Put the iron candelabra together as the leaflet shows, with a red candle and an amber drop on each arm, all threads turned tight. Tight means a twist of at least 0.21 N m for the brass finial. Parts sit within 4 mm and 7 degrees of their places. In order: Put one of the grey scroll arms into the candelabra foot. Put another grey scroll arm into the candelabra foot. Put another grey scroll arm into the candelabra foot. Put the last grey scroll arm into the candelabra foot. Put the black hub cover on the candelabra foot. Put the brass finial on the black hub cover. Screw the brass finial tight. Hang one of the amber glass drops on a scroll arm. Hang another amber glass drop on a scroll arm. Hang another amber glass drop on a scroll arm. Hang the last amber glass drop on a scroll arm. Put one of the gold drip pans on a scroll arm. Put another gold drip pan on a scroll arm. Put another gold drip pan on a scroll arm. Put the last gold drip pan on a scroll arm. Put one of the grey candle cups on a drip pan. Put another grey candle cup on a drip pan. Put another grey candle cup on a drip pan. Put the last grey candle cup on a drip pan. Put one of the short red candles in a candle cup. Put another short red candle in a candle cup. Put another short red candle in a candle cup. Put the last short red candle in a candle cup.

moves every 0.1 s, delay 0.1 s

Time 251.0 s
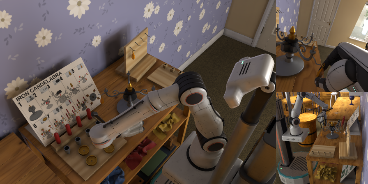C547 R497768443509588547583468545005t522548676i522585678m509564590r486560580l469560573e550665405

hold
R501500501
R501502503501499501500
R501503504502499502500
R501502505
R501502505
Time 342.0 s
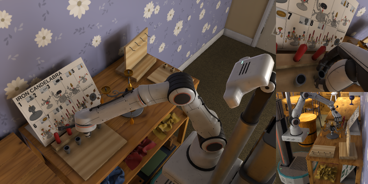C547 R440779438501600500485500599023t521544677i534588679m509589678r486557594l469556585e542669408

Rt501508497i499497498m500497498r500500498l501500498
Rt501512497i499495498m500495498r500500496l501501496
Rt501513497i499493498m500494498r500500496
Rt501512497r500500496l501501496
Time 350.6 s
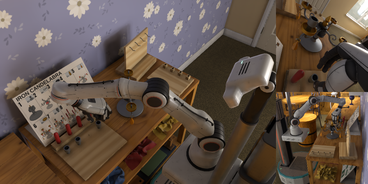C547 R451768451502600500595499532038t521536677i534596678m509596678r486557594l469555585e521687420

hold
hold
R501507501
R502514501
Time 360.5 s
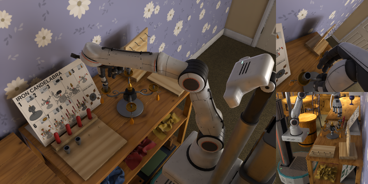C547 R464729482502600501538498592038t521537677i534596679m509596678r486558594l470556585e555663420

R469517448499486501500
R470518450499486501500
R470521450499486501500
R470524451498487501500
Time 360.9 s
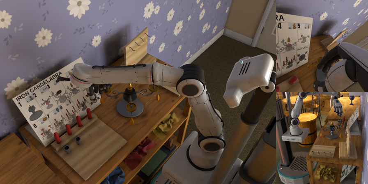C547 R450737460502600501518498598038t521537677i534596679m509596678r486558594l470556585e551664414

R471526452498487501500
R472529453499487501500
R473532455499487501500
R476535460499489502500
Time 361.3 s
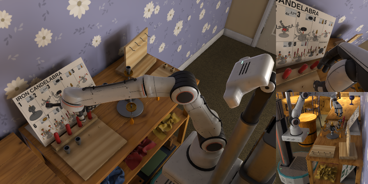C547 R437749438503600501498499600038t521537677i534596679m509596678r486558594l470556585e544667409

R480539466499491502500
R486536476499493501500
R493529488499496501500
R498518496
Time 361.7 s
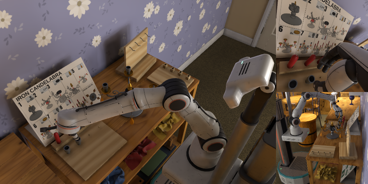C547 R429765425503600501485499599038t522537677i534596679m509596678r486558594l470556585e537672404

R500507500
hold
hold
hold
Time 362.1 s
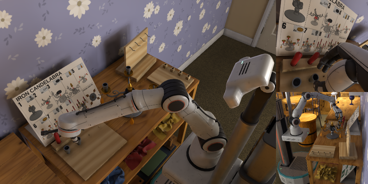C547 R428769425501600501485500599038t522537677i534596679m509596678r486558594l470556585e536673404

hold
hold
R502499501
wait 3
R501506500
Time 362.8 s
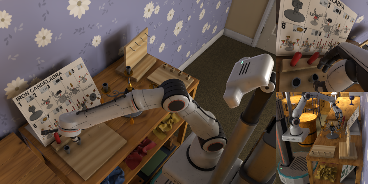C547 R428769425501600501485500599038t522537677i534596679m509596678r486558594l470556585e536673404

R501514501
R501518501
R501517500
R501514500
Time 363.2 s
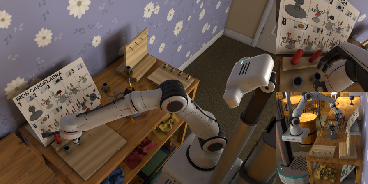C547 R428774425502600501485500599038t522537677i534596679m509596678r486558594l470556585e534674404

R501511500
R501506500
hold
hold
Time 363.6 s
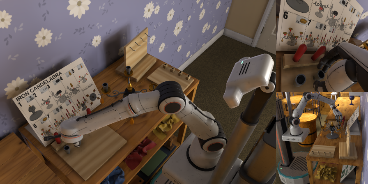C547 R428779425501600501485500599038t522537677i534596679m509596678r486558594l470556585e533675404

Rt500504500i500495500m500496500
Rt500506500i500493500m500494500
Rt500506500i500493500m500494500
Rt500505500i500493500m500494500
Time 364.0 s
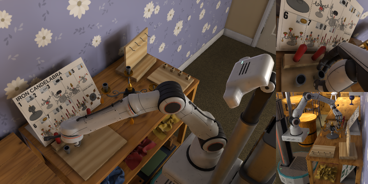C547 R428779425501600501485500599028t522541677i534590679m509591678r486558594l470556585e533675404

Rt500505500i500493500m500494500
Rt500502499i500495499m500494499
Rt500504499m500498499
Rt501509497i499496498m500497498r500500497l500500498
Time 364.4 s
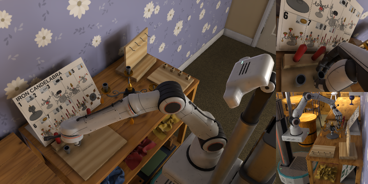C547 R428779425501600501485500599021t521543677i534585679m509586679r486558594l470556585e533675404

Rt501515496i499494498m499496498r500500496l501500496
Rm499495498r500500496
Ri498492498r500500496l501501496
Rt502513497m500494498r500500496l501501496
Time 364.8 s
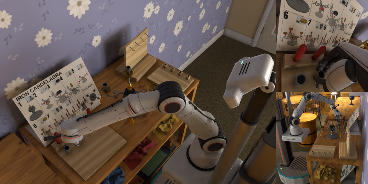C547 R428779425501600501485500599019t521545676i534585678m509586678r486557590l470556581e533675404

Rr500500496
Rr500501496l500501497
Rr500501496l500500497
R502497500r499501496l500501497
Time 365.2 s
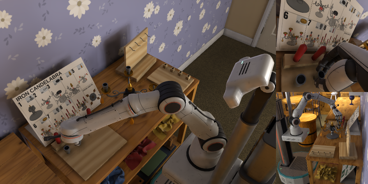C547 R428779425501600501485500599019t521545677i534585679m509586678r486558585l470557576e533675404

R501490500
R502481501500501500500r499501497l500501498
R510473505500505500500
R520467509500510500500m500494497r500502498l500501499
